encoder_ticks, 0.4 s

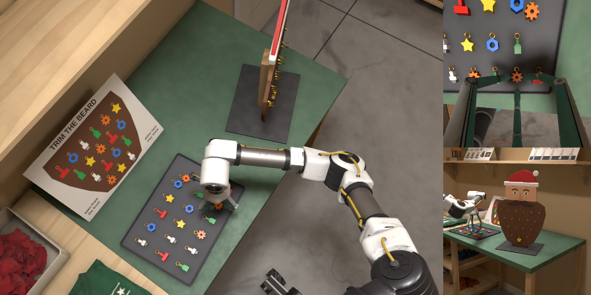R joints 46 32 -54 92 -127 98 -35, 502 -106 45, 0 0 -100, -17 -99 0, 38, tips 0 -25 200, 22 13 199, -22 13 199. Torso joints 500. Base. Camera 195 87 1415, 31 -23 -93, -66 -75 -3
2568,2411,1439,3092,607,3166,1646,38,0,-25,200,22,13,199,-22,13,199,500,0,0,2048

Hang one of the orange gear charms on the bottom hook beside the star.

2566,2408,1437,3085,602,3160,1643,38,0,-25,199,22,13,199,-22,13,199,500,0,0,2048
